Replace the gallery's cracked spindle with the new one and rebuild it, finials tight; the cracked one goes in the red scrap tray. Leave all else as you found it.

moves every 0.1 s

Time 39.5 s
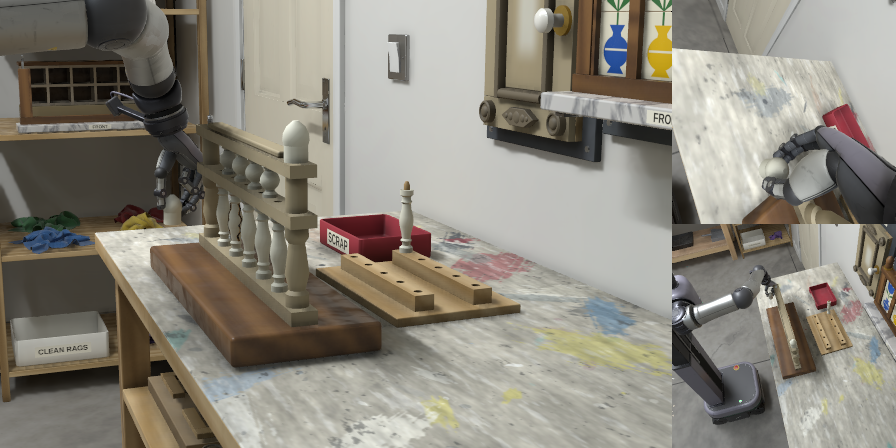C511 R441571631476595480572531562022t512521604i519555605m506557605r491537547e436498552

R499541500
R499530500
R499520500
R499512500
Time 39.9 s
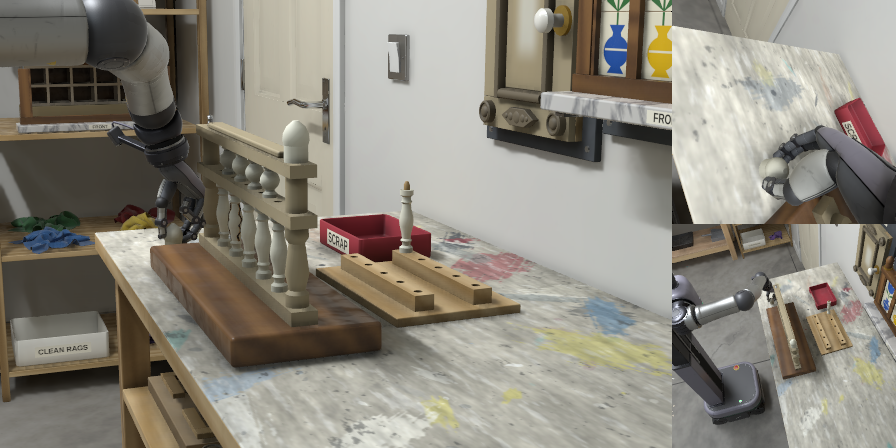C511 R441581631476595480573531561022t512521604i519555605m506557605r491537547e436503554

R499509500
hold
R499503500
hold
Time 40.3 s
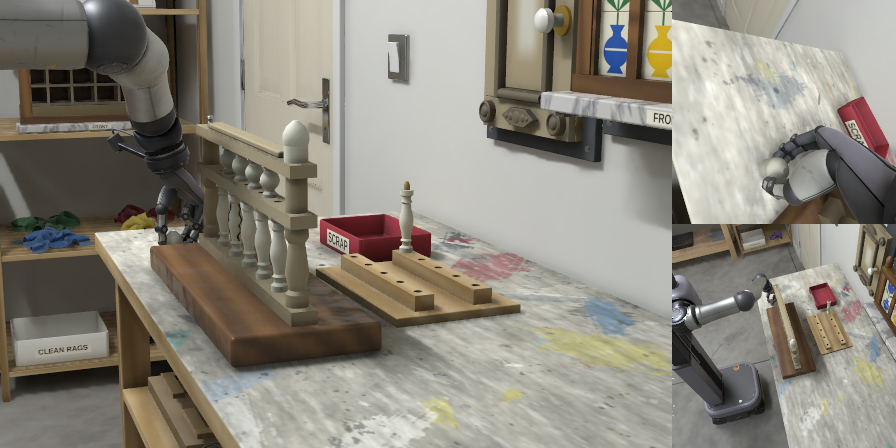C511 R441583631476595480573531561022t512521604i519555605m506557605r491537547e436505555

hold
hold
Rt501506499i500497499m500497499
R499499500t500501500i500499500m500499500
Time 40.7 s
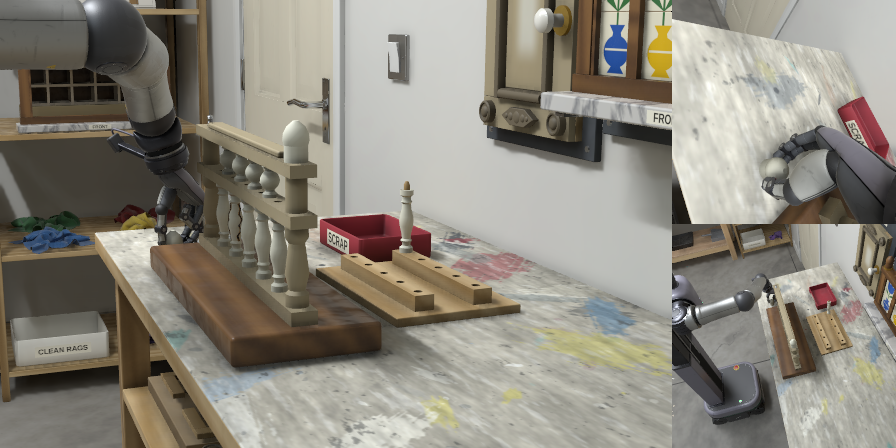C511 R441583631477595480573531561023t513520605i520555605m506557605r491537547e436505555

Rt500499500i500502500m500502500
Rt500498500i500503500m500503500
Rt500497500i500504500m500504500
Rt500493500i500508500m500508500r500499502
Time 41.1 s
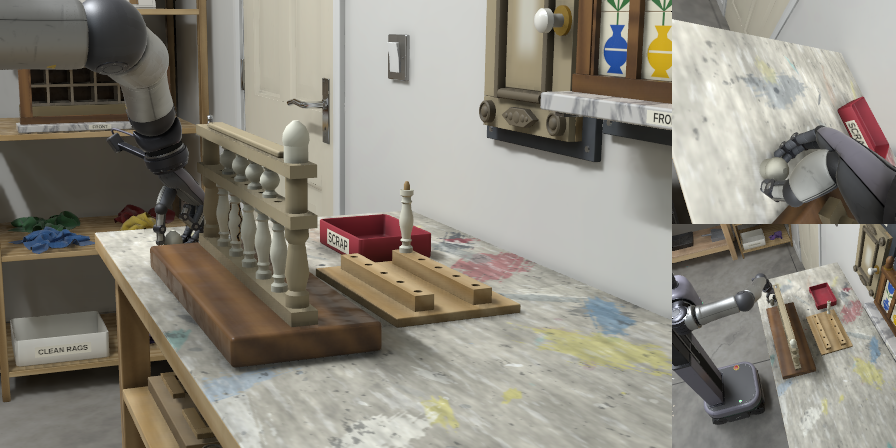C511 R441583631476595480573531561030t512517605i520559605m506561606r492536547e436505555

Rt500493500i500509500m500508500r500499504
Rr500499504
Rm499502500r500499505
Rr500499504
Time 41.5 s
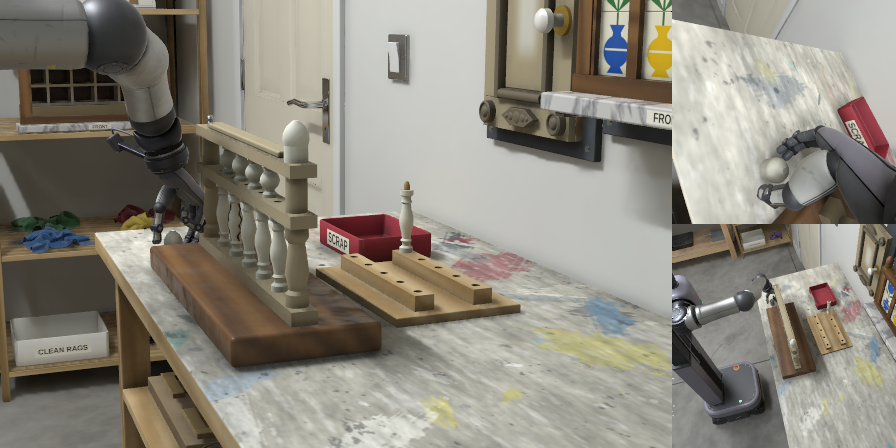C511 R441583631476595480573531561043t512512605i520567605m506567606r492535552e436505555

Rr500499504
hold
hold
hold
R499490500
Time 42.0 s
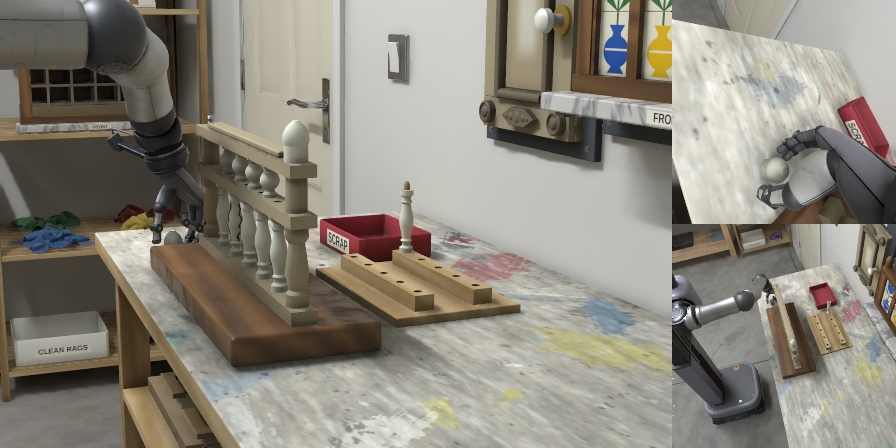C511 R441583631476595480573531561043t512511605i520567605m505567606r492534555e436505555

R499475500
R499458500500501500500e502480493
R498446499500503500500e502474491
R497438499500505500500e500469492
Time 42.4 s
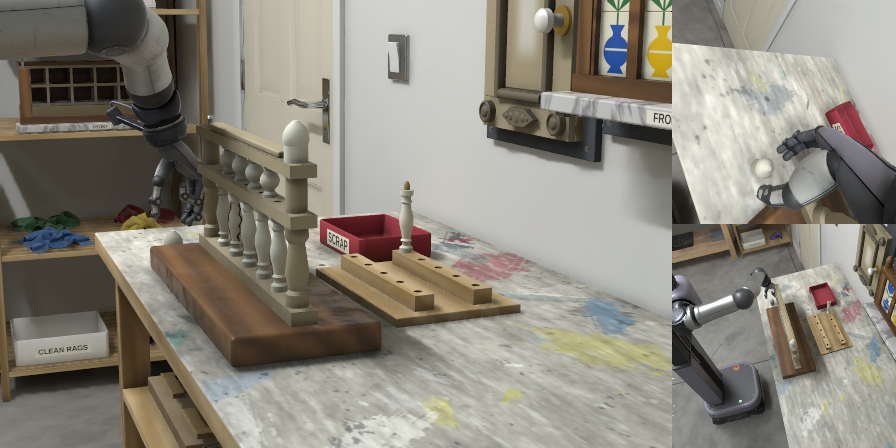C511 R441570631476595481574531560043t512511605i520567605m505567606r492534555e436500553

R496433499500506500500e498466493
R495431500500507500500e496466494
R495430500500507500500
R497430499500508500500
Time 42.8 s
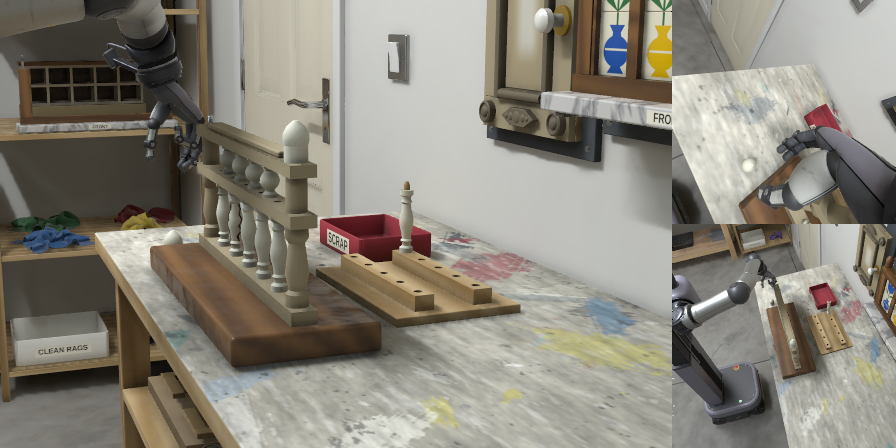C511 R440549631475595483578530554043t512511605i520567605m505567606r492534555e436489550

R500430499502509500500
R508431499505512498500
R517434499510516497500
R529440498515519495500
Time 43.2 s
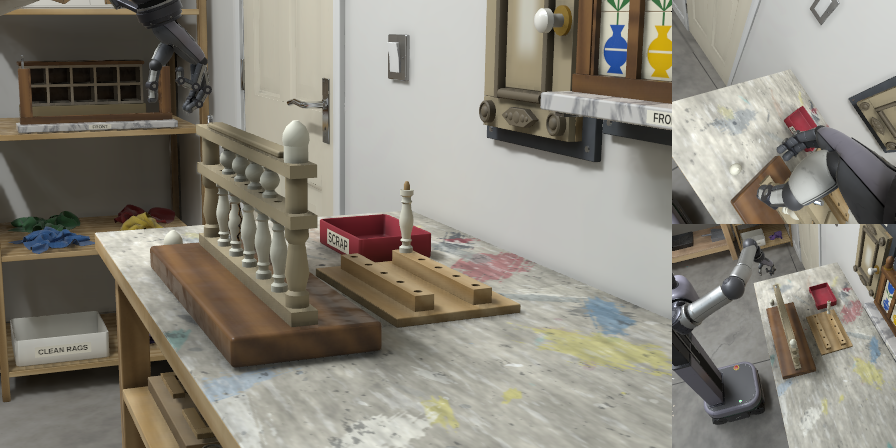C511 R443527631475597493586526545043t512511605i520567605m505567606r492534555e433479548

R539446498520523493500
R546452497523525491500
R550455498525526490500
R551456499527525490500
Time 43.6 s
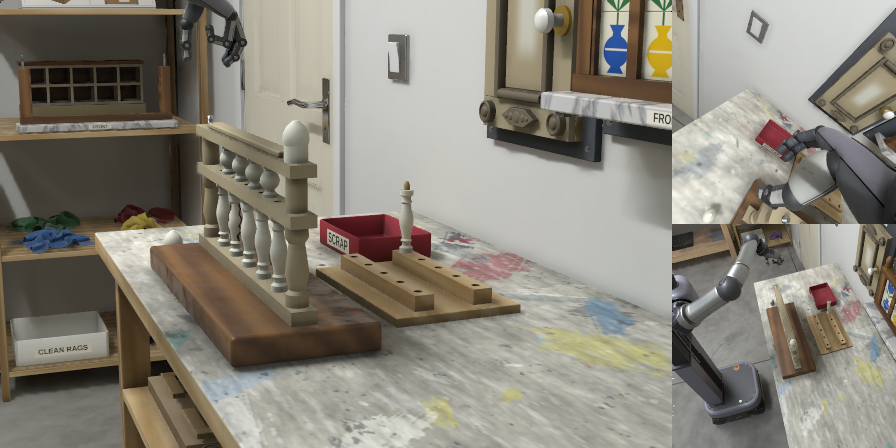C511 R456514631484597518595511528043t512511605i520567605m505567606r492534555e433474541

R550456501530522490500
R547454503533519490500
R545452505535515490500
R542450507537512490500
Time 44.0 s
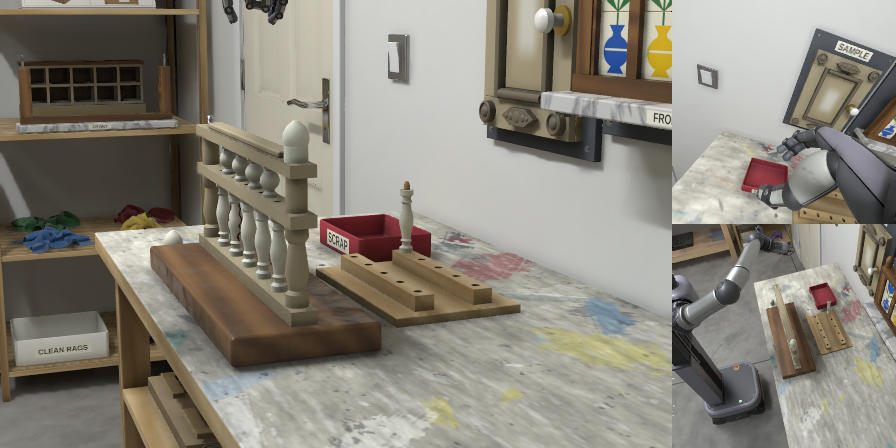C511 R474497634503583556600494504043t512511605i520567605m505567606r492534555e433473535

R541450509538509490500e506510488
R533458508532507492500
R521473506521504494500
hold
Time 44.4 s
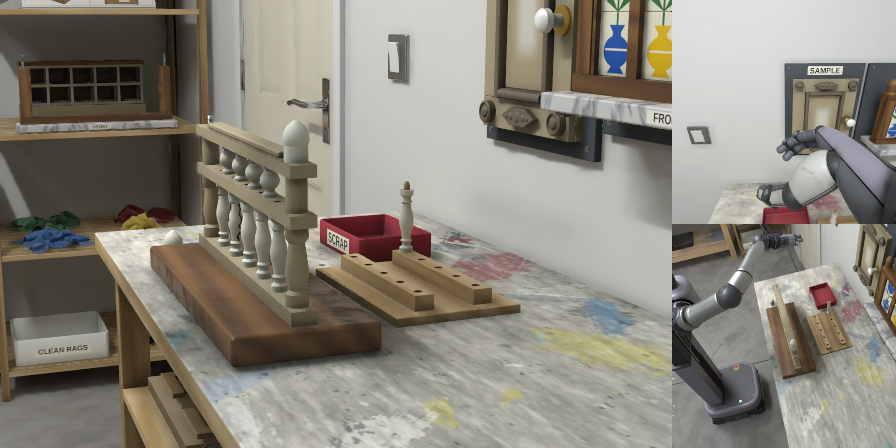C511 R484484637513560579599486494043t512511605i520567605m505567606r492534555e435475532

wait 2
R498499500
hold
R499499500
R500497500502500500500
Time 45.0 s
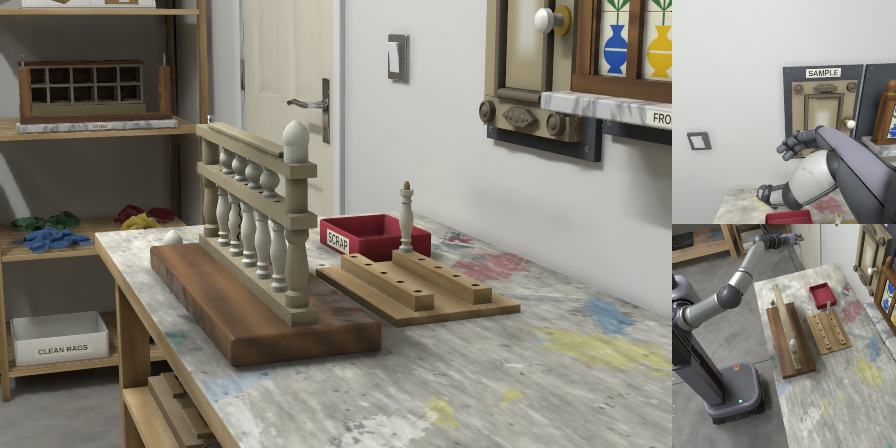C511 R485484637514559580599486493043t512511605i520567605m505567606r492534555e435475532

R502493501505501499500
R505488501509501498500e500499497
R508482501513501497500e499497496
R510476500517500496500e499496495
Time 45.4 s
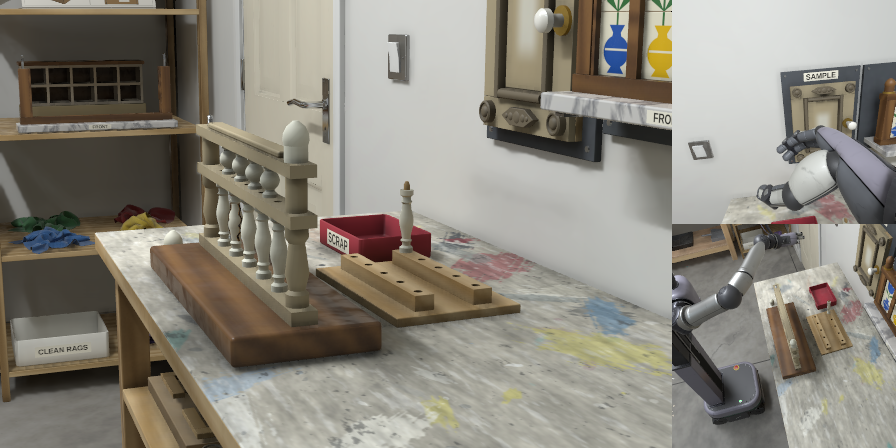C511 R486481637516552584598485491043t512511605i520567605m505567606r492534555e435475531

R511472499520498496500e498496493
R510468498523496496500e498496492
R508466497524493497500e498496490
R504465496525490498500e498495489
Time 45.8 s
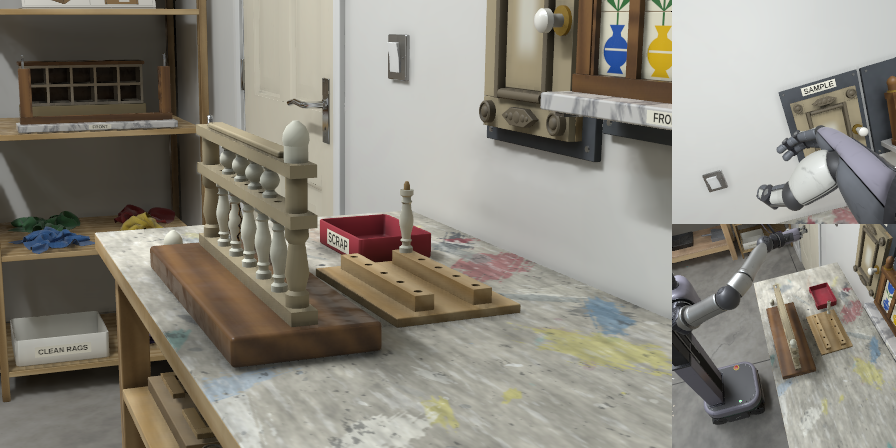C511 R490471637514530594598483490043t512511605i520567605m505567606r492534555e435474529

R500468494524486499500e498495488
R496473492521482502500e497494487
R492480490517478505500e497495486
R488490488511475510500
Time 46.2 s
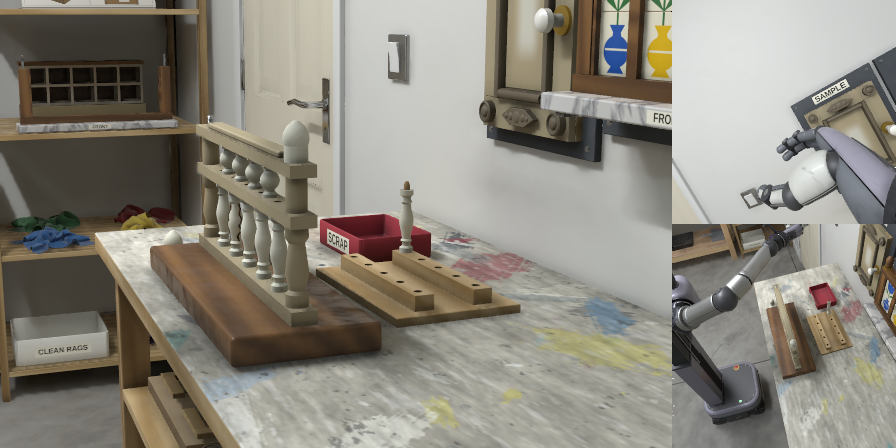C511 R489461635497506600599485504043t512511605i520567605m505567606r492534555e434472525

R486501484505474515500e496495484
R486513479497474520500e496495483
R488526474489477525500e495494483
R492538467481481531500e495494483
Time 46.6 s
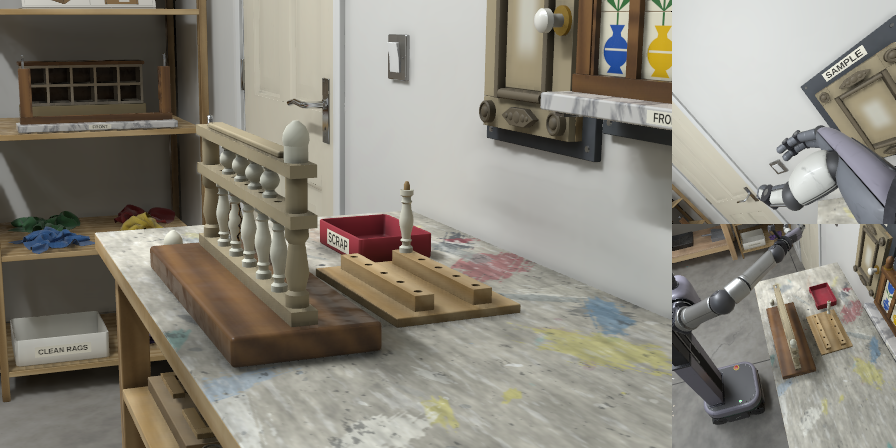C511 R485463629469502595595503531043t512511605i520567605m505567606r492534555e433470520

R497549459474488536500e494494483
R502556449468496539500e494495483
R506562438463505541500e494495483
R511563427459514542500e493496483
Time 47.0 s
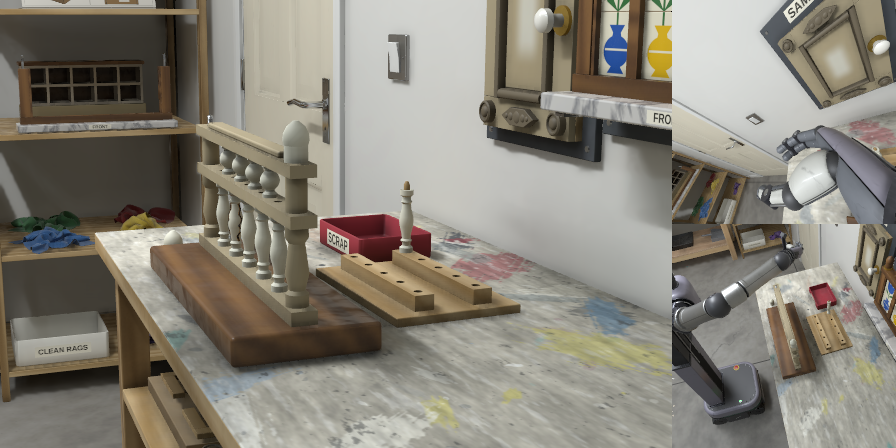C511 R485480614457515589582549531043t512511605i520567605m505567606r492534555e431469514

R513562417457523542500e494496484
R514558409456531540500e494496485
R514552402456538536500e494496486
R512544398456542532500e494497487
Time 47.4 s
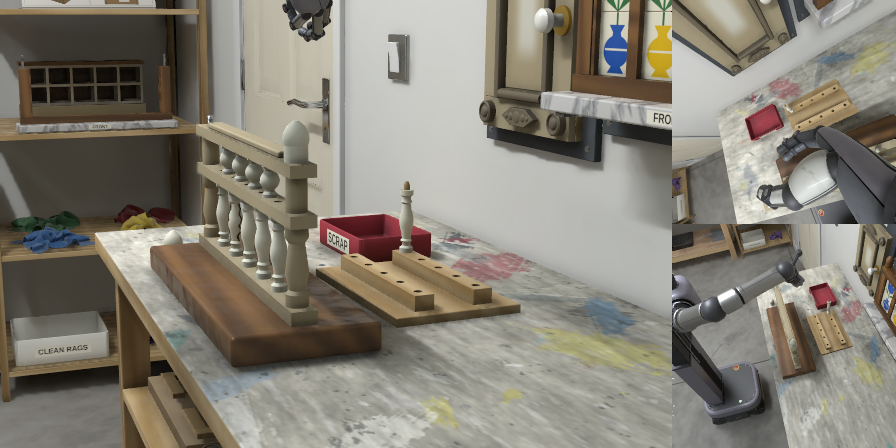C511 R489498591467537587557581487043t512511605i520567605m505567606r492534555e429468509

R508535397457545527500e495498488
R504526399459547522500e495498489
R500517403462546517500e495499489
R496510410465544513500e495499491
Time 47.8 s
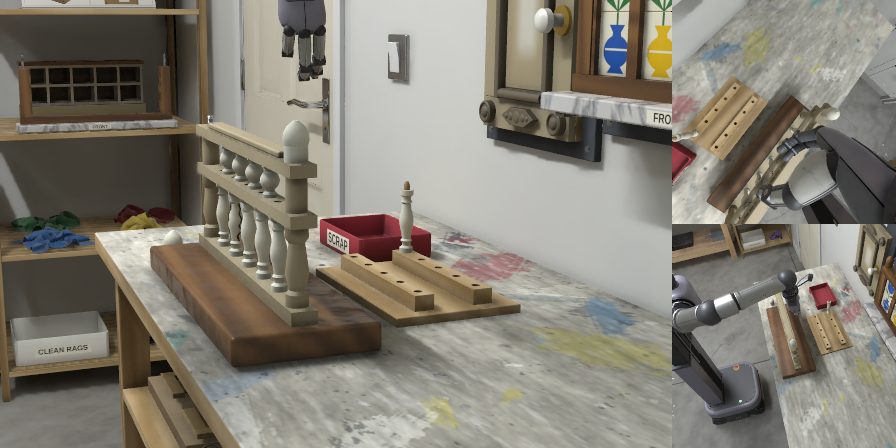C511 R494511554495572569507569428043t512511605i520567605m505567606r492534555e427467504

R493503420468540510500e496499493
R491499432472536507500e497499494
R491496444476530505500e498500495
R492495457481524503500e498500496
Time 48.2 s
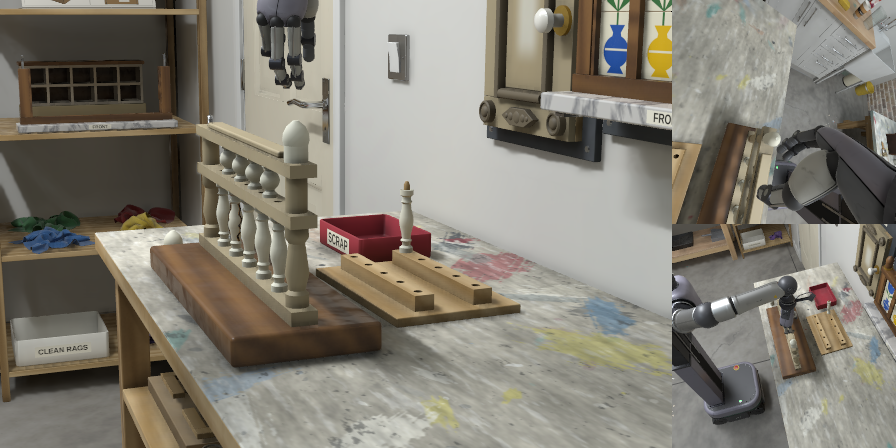C511 R493513531510589545472545415043t512511605i520567605m505567606r492534555e426467502

R493496469486517502500e499500497
R495497481491511501500
hold
hold
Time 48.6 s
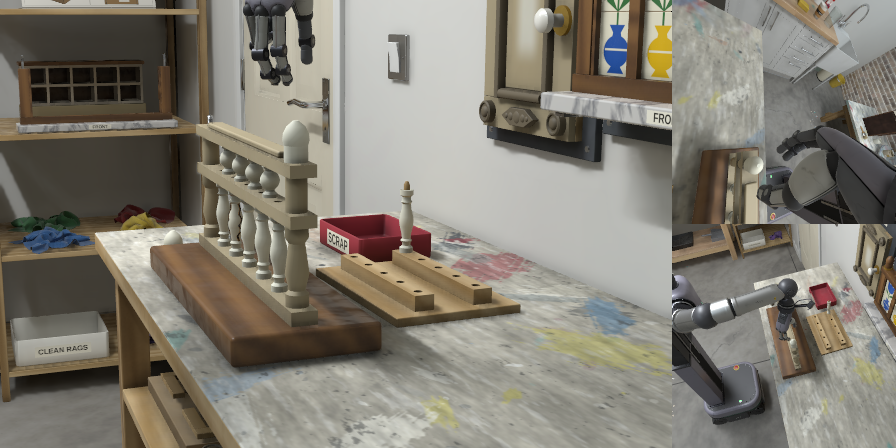C511 R492512520515595528455532417043t512511605i520567605m505567606r492534555e426467501

hold
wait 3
R498499502
hold
hold
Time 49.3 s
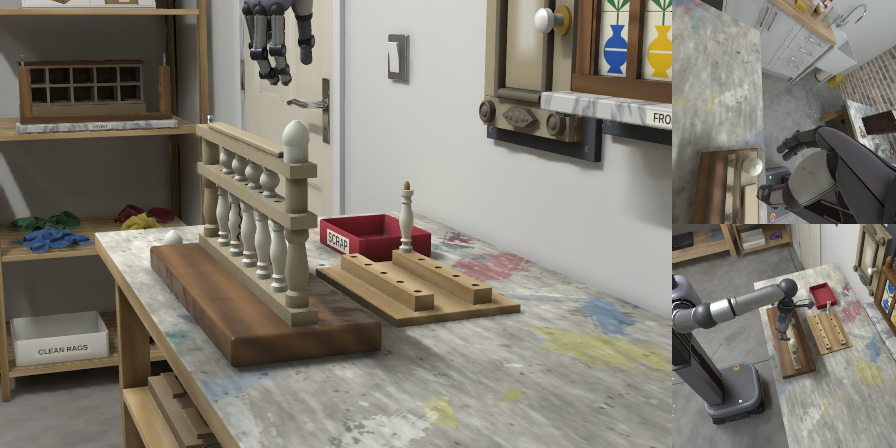C511 R492512520515595527454531417043t512511605i520567605m505567606r492534555e426467501

hold
hold
R500515501t500501500i500499500m500499500e500500500
R500530501e502503499
R500542500
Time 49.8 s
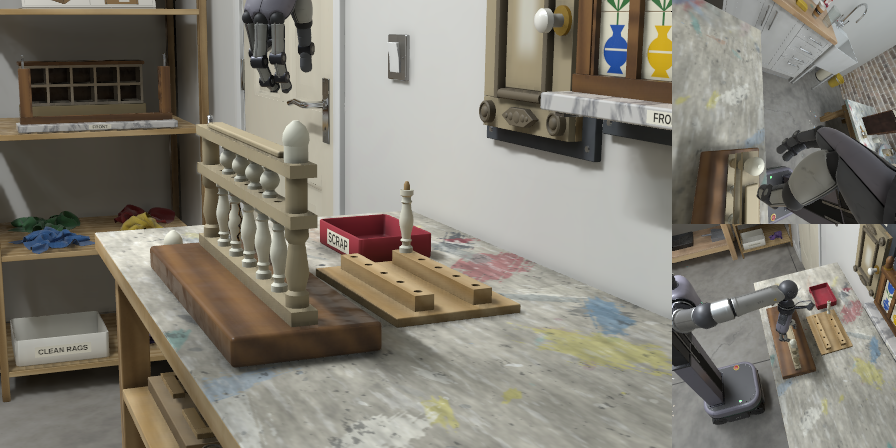C511 R492515520515595527455531416042t512512605i520567605m505567606r492534555e426467501

R500543500
R500537500
R499529501
R498518501
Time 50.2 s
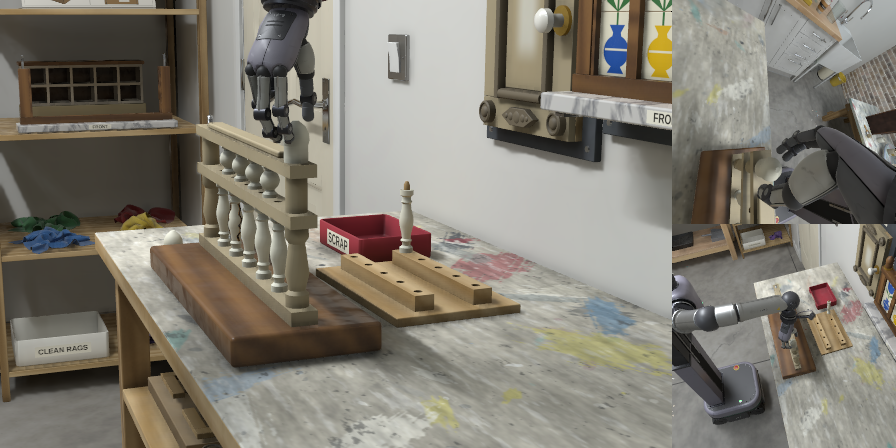C511 R492528520515595527455531416042t512512605i520566605m505567606r492534555e427470500

hold
hold
R499500501
hold
hold
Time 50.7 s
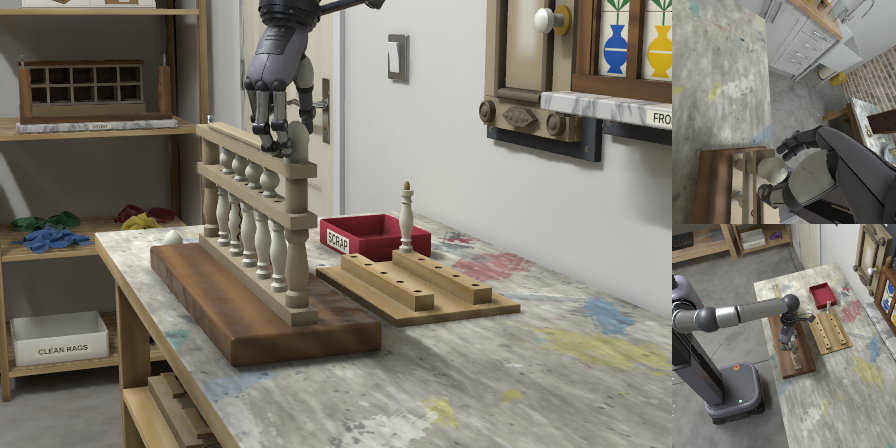C511 R492530520515595527454531417042t512512605i520566605m505567606r492534555e427470500

R499499501500499500500t500505500i500495500m500494500
hold
R500499500499498500500t500505500i500495500m500494500
R500499500499497500500t500504500i500495500m500494500
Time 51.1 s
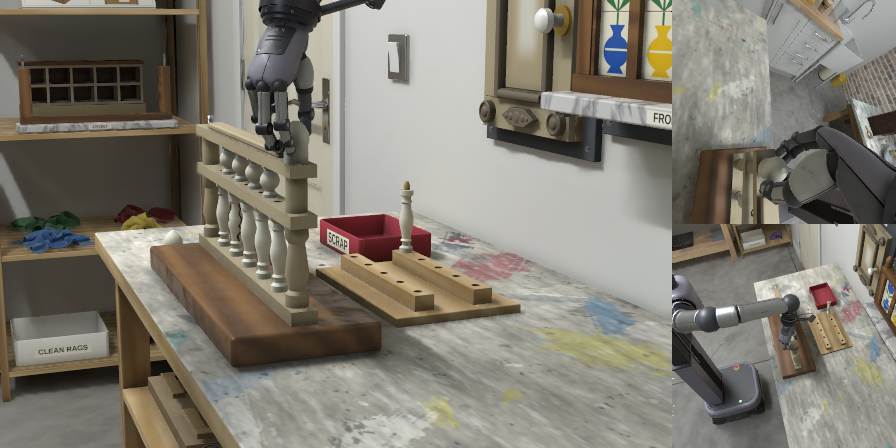C511 R492530520514595527455531416032t513516605i520562605m505561606r492534555e427470500

R500499500500496500500t500504500i500495500m500494500
R499499501500495500500t500504500i500495500m500494500
R499499501500492500500t500500499i500495500m500494500
R499499501500487500500i500495500m500499499
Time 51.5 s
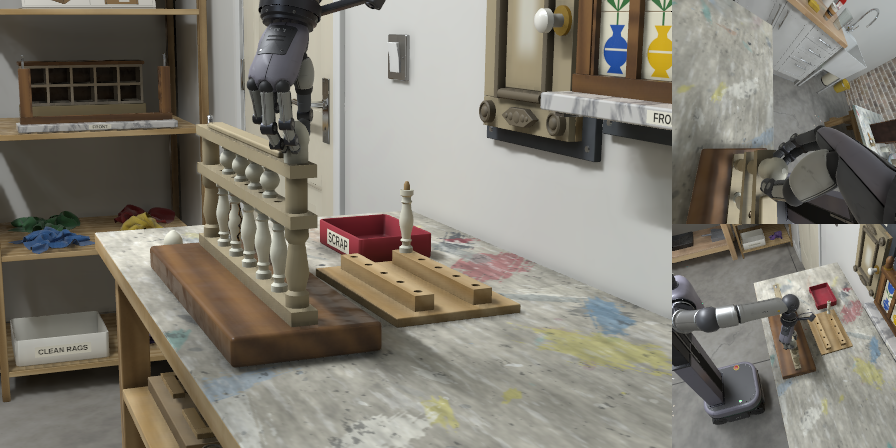C511 R492530520512595528461530413025t513518604i520555606m505555606r492534555e427470500

R500499501500478500500t500503500i500499500m500498499e496501491
R501499501500466500500t501514497i499496498m500494497r500500499
R502499501500450499500t502523494i499492497m500489496r500500497
R503499500500436499500t501520494i499491497e487504475
